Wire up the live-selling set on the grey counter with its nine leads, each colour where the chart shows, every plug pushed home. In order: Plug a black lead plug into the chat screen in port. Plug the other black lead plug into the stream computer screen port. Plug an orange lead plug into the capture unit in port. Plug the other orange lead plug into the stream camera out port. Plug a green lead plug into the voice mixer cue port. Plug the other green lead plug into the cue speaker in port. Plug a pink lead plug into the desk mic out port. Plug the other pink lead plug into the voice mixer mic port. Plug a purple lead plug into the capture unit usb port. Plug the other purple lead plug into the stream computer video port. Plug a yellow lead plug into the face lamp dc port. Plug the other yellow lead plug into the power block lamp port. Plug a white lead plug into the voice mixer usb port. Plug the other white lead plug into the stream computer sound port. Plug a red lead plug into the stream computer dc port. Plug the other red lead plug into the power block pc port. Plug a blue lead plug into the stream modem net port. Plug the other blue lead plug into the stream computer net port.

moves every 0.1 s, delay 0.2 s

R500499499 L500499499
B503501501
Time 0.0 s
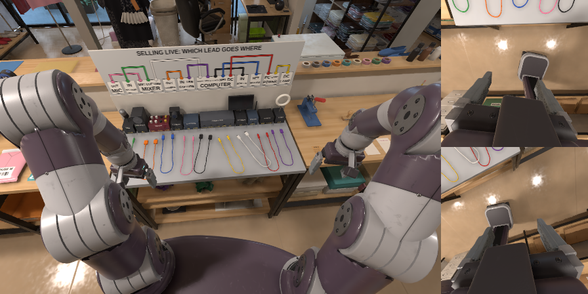C552 R594642337500600500599500490094e571538290 L431658334500600500599500490094e446541301

B512503505
B524506511
B535509516
B544512520
B552514523
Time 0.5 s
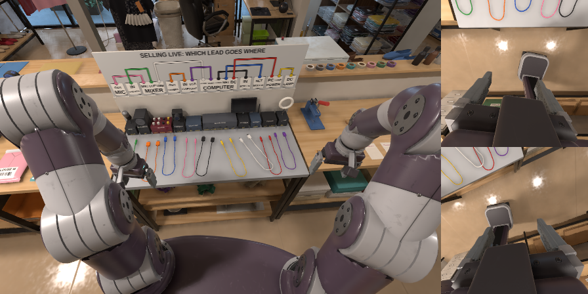C552 R594641338500600501599500490094e571538290 L431657335500600500599500490094e446541302

B558515526
B560516528
B560517528
B559516527
B555514524
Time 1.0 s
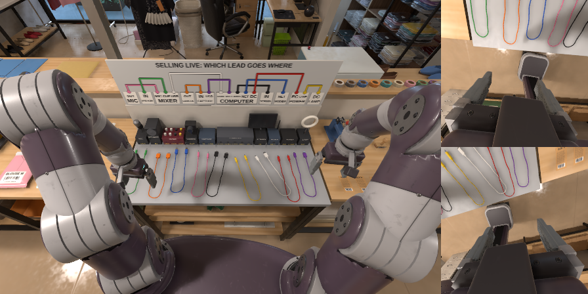C552 R594642337500600500599500490094e571538290 L431658334500600500599500490094e446541300

B548512521
B539510518
B528507513
B516504507
hold
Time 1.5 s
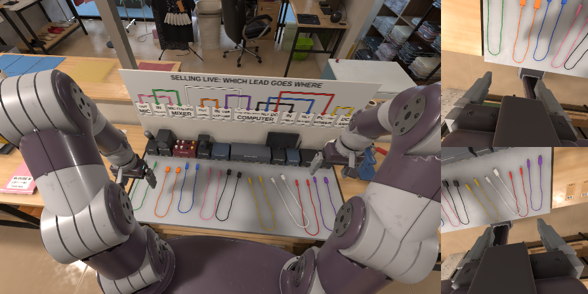C553 R594642335501600500599499490094e572538286 L431658333500600499599500490094e447541297

hold
hold
hold
hold
hold
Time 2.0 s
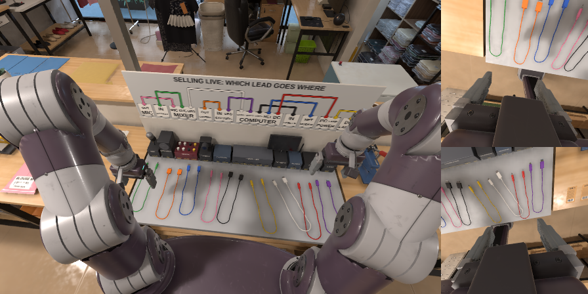C552 R594641337500600500599500490094e571538291 L431657334500600500599500490094e446541301

hold
hold
hold
hold
R497500503501500500460 L510498504501500500460
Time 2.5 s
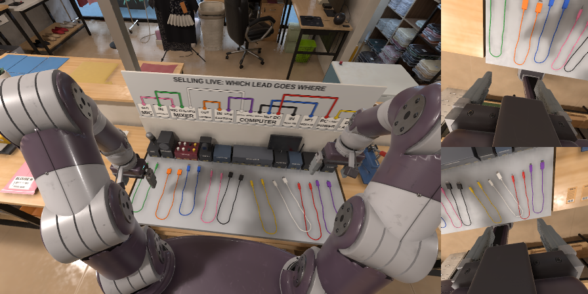C552 R594642336500600500599500490094e571538290 L431657334500600500599500490094e446541300

R493500507502500500460 L521496509502500500460
R489500511504500500460 L533494513504500499460
R486500513505500499460 L542493516505500499470
R484500514505500499500 L546492517506500499500
R484500515506500500500 L547491518506500499500
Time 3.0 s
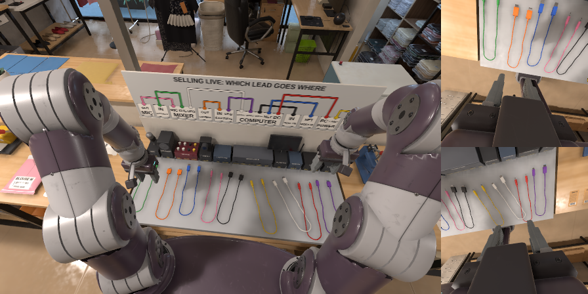C552 R590642340501600504599500490054e570538290 L442656338500600503599500490028e451540300

R484500515506500500500 L547491519506501498500
R484499515506500500500 L547492520506501498500
R484499516505500500500 L547492519506500498500
R483500515505500500500 L548491519506500498500
R483500515506500500500 L548491519505500498500
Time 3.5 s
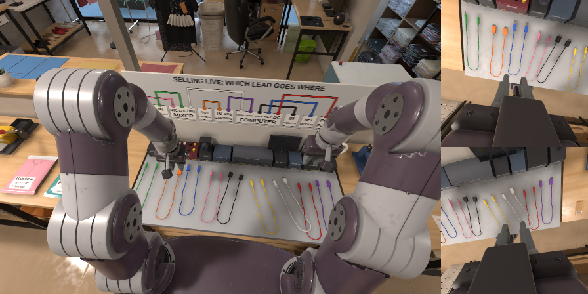C552 R582642349502599514599500490024e566538292 L466652349500599513599501490024e462539300

R484500515506500500500 L548492519505501498500
R484500515506500500500 L548492519506501498500
R483500515505500499500 L547491519506500498500
R483499515505500499500 L547491518506500498500
R484499515506500500500 L547491519506501498500
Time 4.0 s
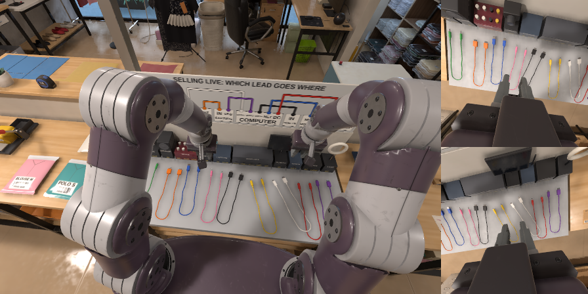C552 R573643358503597523599500489024e562539294 L491648360501597523599501489024e473541302

R484500515506500500500 L547492519506501498500
R484500514505500500500 L545492518505500498500
R487499511504500500500 L536493514504500499500
R491499507503500500500 L525494510504500499500
R494499503502500500500 L513496504
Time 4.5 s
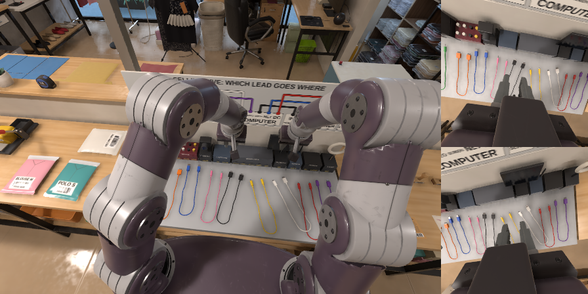C552 R564643366504595532599500489024e558541297 L515644370503595532599501490024e484545305

L504498501
hold
hold
hold
hold
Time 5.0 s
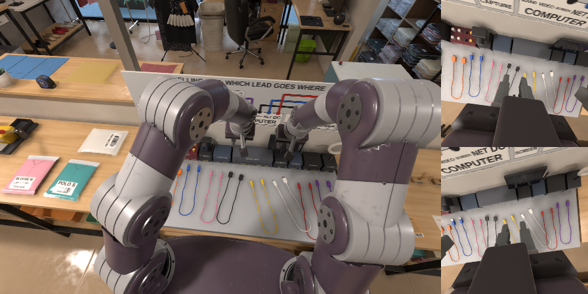C552 R563643367504594534599500489024e557541298 L521643372503594534599500490024e488547306

L499499498
R500498498
L499498498
hold
R499499499 L499499499
hold
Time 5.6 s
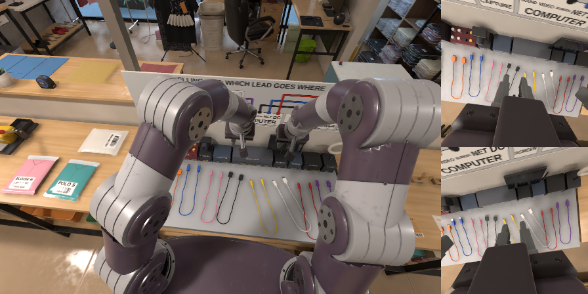C552 R563643367504594534599500489024e557541298 L520643372503594534599500490024e488547306

R499500499 L499501499
R499504499e500505501 L499504499e500504501
R499509499e500510501 L499508499e500510501
R499513499e500515500 L500513499e500515500
R499517499e500518500 L500517499e500519501
R499522499e500521502 L499522499e501521502
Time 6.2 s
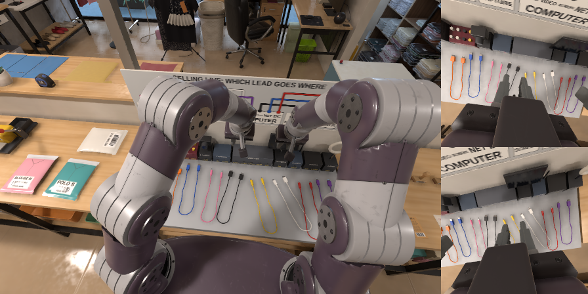C552 R563643367504594534599500489024e557540298 L520643372503594534599500490024e488546306

R500524499e500522504 L499524499e501522503
R500522499e500521502 L499522499e501521502
R499519499e500520501 L500519499e500520501
R499517499e500519500 L499517498e500519500
R499518499e500519501 L499518498e500520500
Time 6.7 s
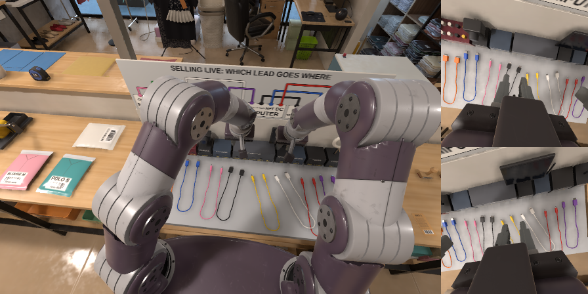C552 R563645367504594534599500489024e557542299 L520645372503594534599500490024e488548307

R500518499e500519500 L499518499e500520501
R499518499e500520500 L500518499e500520501
R499519499e500520500 L500520499e500520501
R499519499e500520501 L499519499e500520501
R500518499e500519500 L499518499e500520501
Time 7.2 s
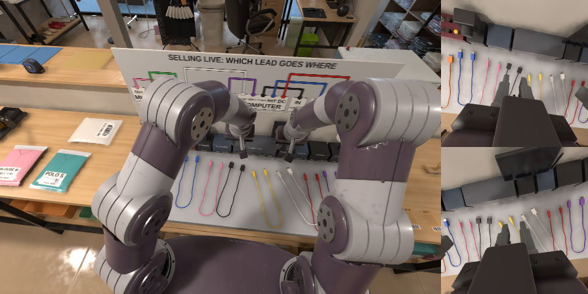C552 R563645367503594534599500489024e557541299 L520645372503594534599500490024e488547307

R500517499e500519500 L499517499e500520500
R499518499e500519500 L500518499e500520500
R499518499e500520500 L500518499e500519501
R499519499e500520500 L499519499e500520501
R500518499e500520500 L499518499e499520500
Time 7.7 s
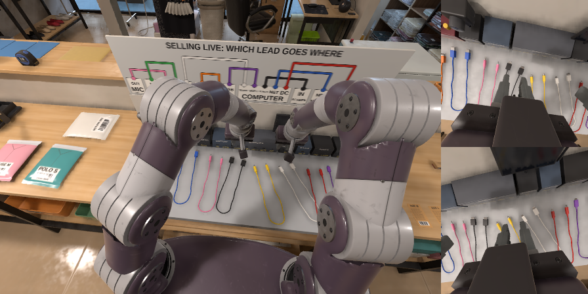C552 R563645367503594534599500489024e557541299 L520645372503594534599500490024e488547307

R499518499e500520500 L499519499e500520500
R499518499e500520500 L500518499e500520501
R499519499e500520501 L499519499e500521501
R500520499e500520501 L499520499e500521501
R500519499e500520500 L499519499e500520501
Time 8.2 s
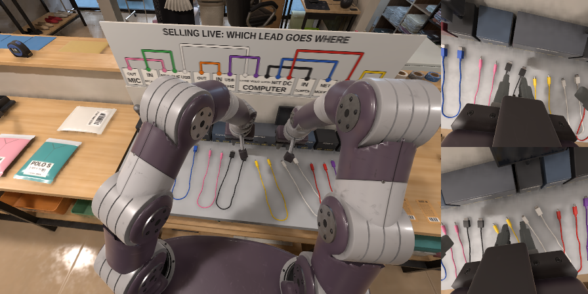C552 R563645367503594534599500489024e557541299 L520645372503594534599500490024e488546307

R500518499e500520500 L500518499e500520501
R499518499e500519500 L500518499e500520500
R499516499e500519499 L499516499e499519500
R499511499e500516497 L499511499e498516498
R499506499e500510498 L499506499e499510499
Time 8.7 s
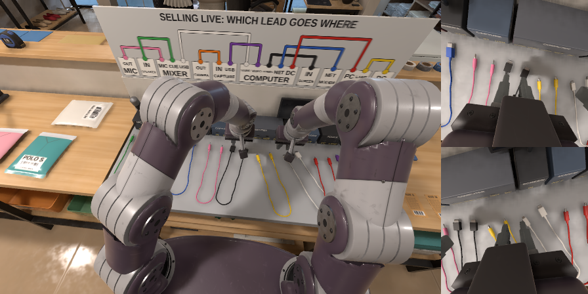C552 R563645367503594534599500489024e557542299 L520645372503594534599500490024e488548307

hold
hold
R490502499500496500497 L494500500
R477504498500492500500 L487500501
R465506496501488500500 L479500501
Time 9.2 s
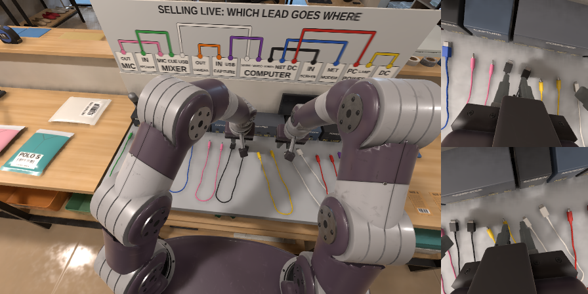C552 R562643367503594534599500490024e557541298 L520643372503594534599500489024e488547306

R458506495501485500500 L474500501
R463505496500487500500 L478499502500499500500
R474504497500491500500 L485499501
R486503498500495500500 L493500500
R494501498 L497500499
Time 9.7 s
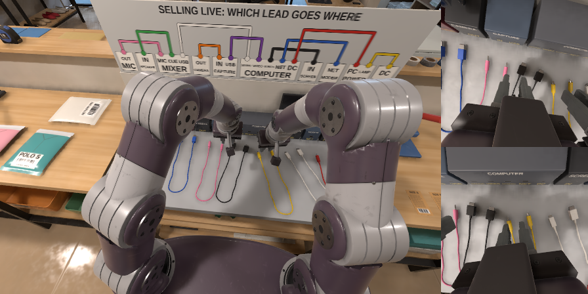C552 R545646366497594534599499511021e552542299 L510643373504594534600500490024e483545306

R498499499500499501500
hold
hold
hold
R499507498501499500500
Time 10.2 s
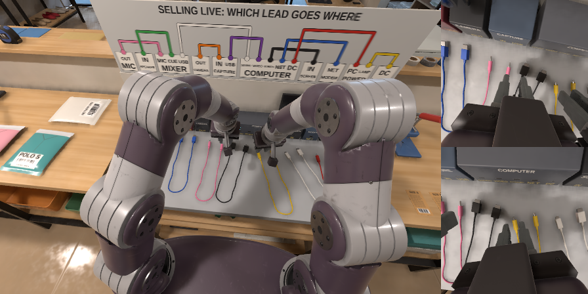C552 R542647366495594534599500515021e550542299 L508643373503594534600500490024e482545306

R499515498501498500500
R499519498
R499519498
R499515499
R500510499
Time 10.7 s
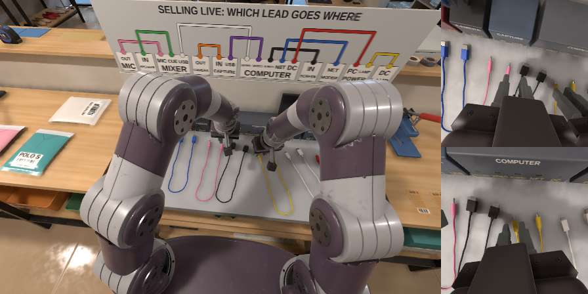C552 R542653365494594534599500517021e550544302 L509643373503594534600500490024e482545306

R500505499
hold
hold
R500499499500500500479
hold
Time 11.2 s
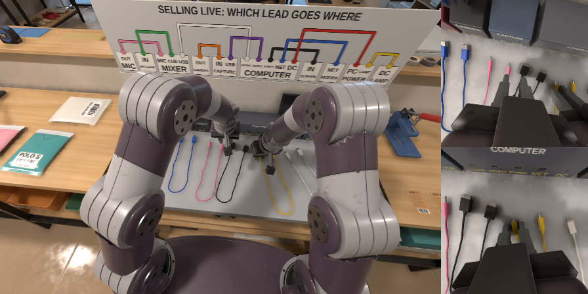C552 R542658365494594535599500517021e550547305 L508643373503594534600500490024e482545306

hold
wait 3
R501490499
R504483500
R515485503500502500500
R527493507500504500500
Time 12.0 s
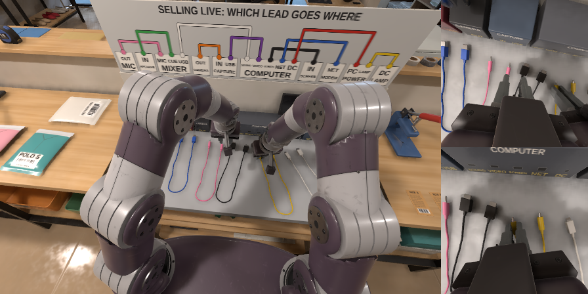C552 R542656365494594535599500517011e550546304 L509643373503594534600500490024e482545306

R536497510500506500500 L500499500
R540500511500507500500
R533503508500506499500
R522506505501504499500
R510510502501502499500
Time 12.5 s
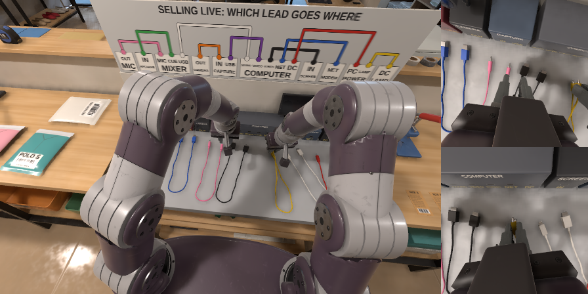C552 R556652369496594535600501509011e557546304 L508643373503594534600500490024e482545306

R503512499
R500508499
hold
hold
hold
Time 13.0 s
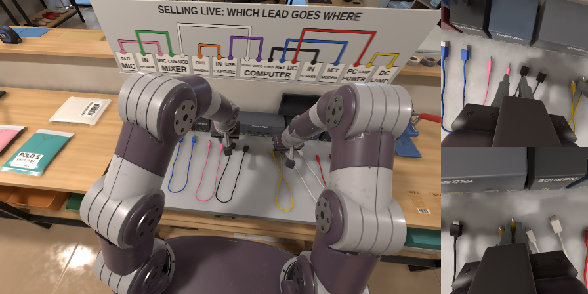C552 R562657371498594535600500505011e560549307 L508643373503594534600500490024e482545306

R500499499500500500515
R500499499500500500510
hold
R499499499
R499494499
R499485499
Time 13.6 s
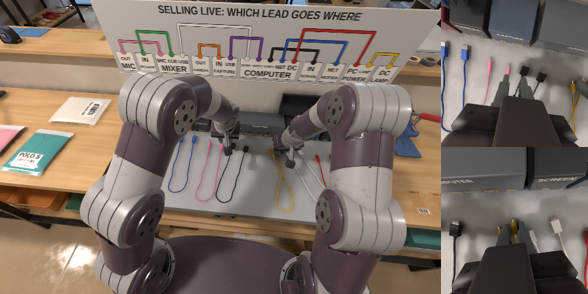C552 R563657371498594535600500505021e560549307 L508643373503594534600500490024e482545306

R498476499500501500510 L498499499500500500506
R495469500 L497499500500501500500
R485473501500504500500 L493499502500502500500
R473486502500508500500 L487499505500504500500
R462496503500511500500 L481499508500505500500
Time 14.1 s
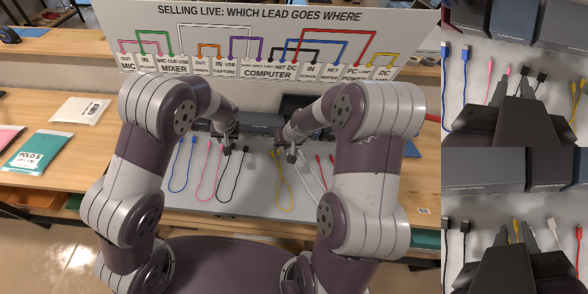C552 R561648371499594535600500504031e558545302 L508643374503594534599500490030e481545306

R456500503499513500500 L478500510500506500500
R454502502499514500500 L477499509500507500500
R454502502500514500500 L478499509500507500500
R461501501501512501500 L481499508501505500500
R472501501501508501500 L486499505501503500500
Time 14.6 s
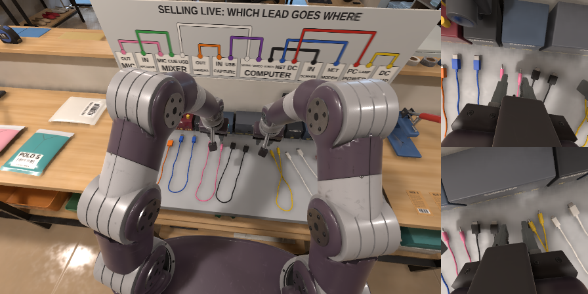C552 R542645372506594534599499484031e547545302 L499643378507594533598500480030e476545308

R484501500500505501500 L492499502500502501500
R492500499 L497499501
R497500499500501501500
hold
hold
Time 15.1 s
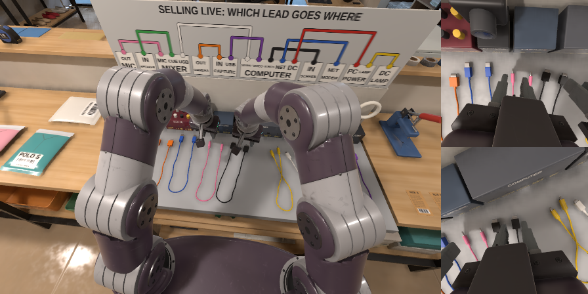C552 R529646373510594533596500471031e539547304 L492643381509594532596500474030e473545310

hold
hold
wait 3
R501507499500501500500
R502515499500502500500
R501520499 L501499499
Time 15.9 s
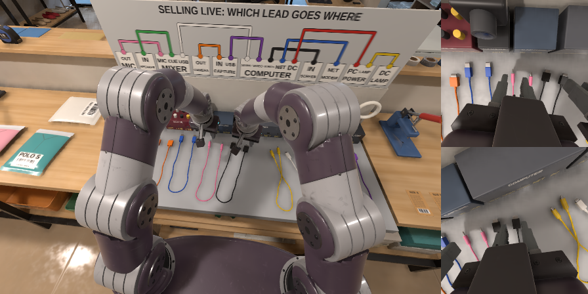C552 R529647373510594533595500470031e539547304 L492643381508594532596500474030e473545310

R500520499
R500516498
R501511498
hold
R500501499
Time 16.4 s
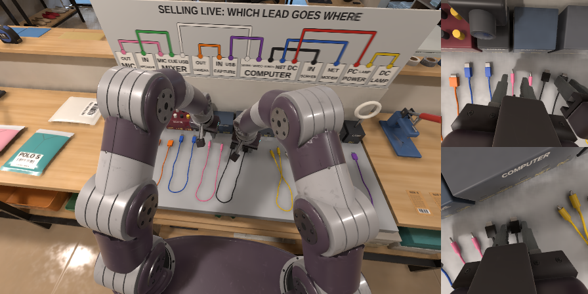C552 R529656373510594533595500469031e538552308 L492643381508594532596501474030e473545310

hold
R500499499500500500470
hold
hold
hold
hold
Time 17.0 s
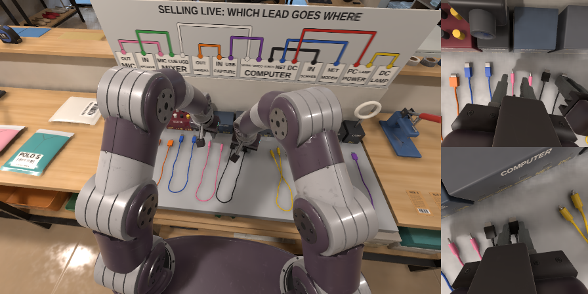C552 R529657373510594533595500469020e538553309 L492643381508594532596500474030e473545310

hold
R500490499
R500480498
R501471496 L503500498
R503468493500498500500 L509500497
R508476483500494500500 L521502496
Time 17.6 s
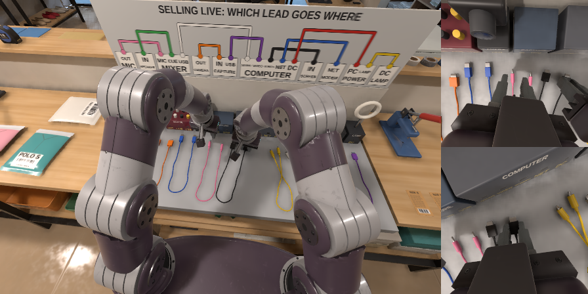C552 R529653373510594533595500469020e538551307 L492643381508594532596500474030e473545310

R513487472500491500500 L534504495500501499500
R516493466500489500500 L542505494
R517496465499489500500 L542505494
R513497472499491500500 L533504495
R508498481499494499500 L522502497
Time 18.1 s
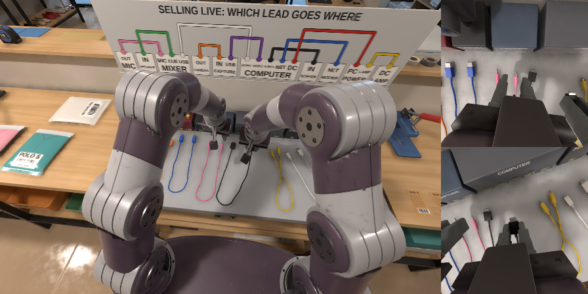C552 R534643363506594535598501481020e544541295 L505645379509594532596500473030e480547311

R504499490 L512501498
R501500495500499500500 L505500498
R500500497
L500499499
hold
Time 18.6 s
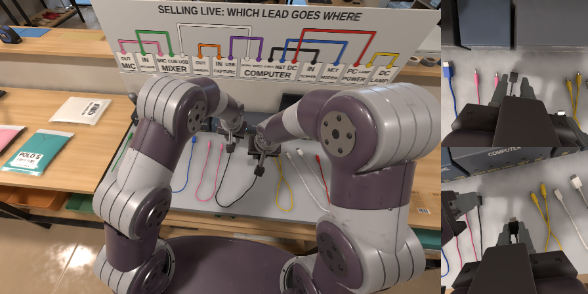C552 R538643354503594534600500490020e547537289 L516647378509594532596500473030e485549311

hold
L500507499
L500515498
L499519498
L499519499
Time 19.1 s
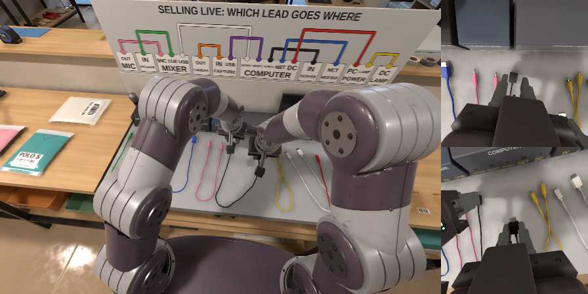C552 R538643354503594535600500490020e547537289 L516649378509594532596500473030e486550312

L500516499
L500511499
L500505499
hold
hold
